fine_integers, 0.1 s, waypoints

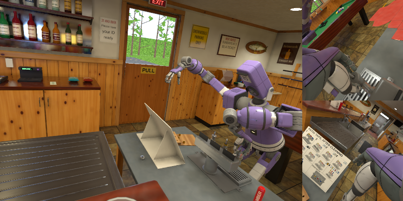R 522 -453 424, 12 7 -99, 98 12 12, 96, tips 15 -12 123, 21 106 124, 4 106 125, -13 107 122. L 464 184 182, 1 0 -100, 89 -45 1, 34, tips 15 -21 125, 24 -71 126, 6 -71 126, -10 -40 63. Base. Camera 1318 645 670, -46 -83 -30, -89 45 12
52238,-45334,42424,20418,23255,2032,9600,1495,-1207,12305,2111,10569,12423,395,10636,12531,-1255,10673,12161,46359,18439,18156,26705,16461,135,3438,1514,-2132,12480,2408,-7085,12572,596,-7055,12561,-992,-3952,6347,0,0,0

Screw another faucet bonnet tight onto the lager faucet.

52305,-45268,42392,20422,23257,2015,9600,1495,-1207,12305,2111,10569,12423,395,10636,12531,-1255,10673,12161,46364,18248,18190,15839,27162,197,3259,1570,-2265,12488,2405,-7094,12570,590,-7014,12556,-993,-3986,6482,9,16,0
